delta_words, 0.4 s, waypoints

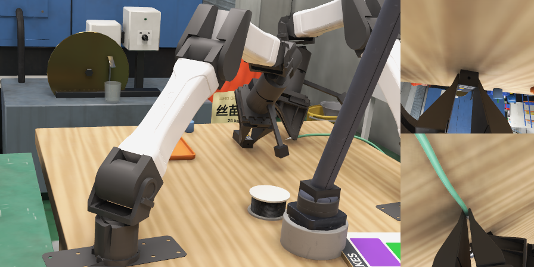R 251 430 1409, -22 91 -36, 15 -33 -93, 6. L 136 434 1353, -24 73 64, -95 -6 -29, 24. Camera 1300, 2 30 95, 100 -7 0

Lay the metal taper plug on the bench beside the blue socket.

R left 15 up 4 away 11 ccw 1 tipleft 3 close 6 L right 0 close 10
